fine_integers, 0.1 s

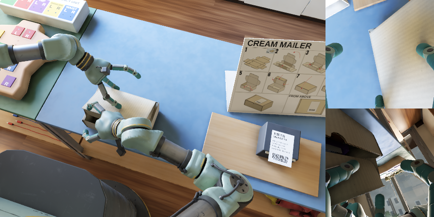R 388 19 136, 18 75 -64, -37 65 66, 74, tips 0 -45 147, 39 23 147, -39 23 147. L 533 -26 120, -6 -74 -67, -98 -10 19, 127, tips 0 71 147, 62 -36 147, -62 -36 147. Base. Camera 166 -278 921, 39 11 -92, 29 -96 1
38819,1925,13624,-3892,25549,11198,7438,0,-4509,14709,3904,2265,14652,-3913,2290,14665,53325,-2614,11966,18361,-15197,6150,12677,0,7061,14675,6188,-3595,14699,-6229,-3609,14674,0,0,0

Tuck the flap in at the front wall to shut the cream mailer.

38367,1901,12553,-4151,25481,11122,7354,0,-4489,14726,3881,2240,14675,-3917,2285,14672,52492,-2884,11075,18496,-16303,6658,13019,0,7594,14572,6209,-3616,14693,-6189,-3510,14637,6,-11,-6
